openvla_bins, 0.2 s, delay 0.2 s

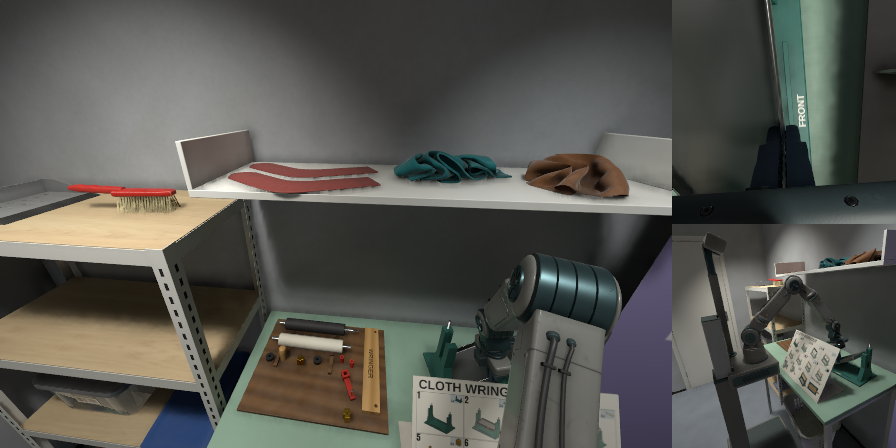R 459 450 723, 23 88 41, -1 42 -91, 3. Base. Camera 806, 0 -91 -42

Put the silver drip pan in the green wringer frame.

130 131 129 128 128 128 0 128 128 128
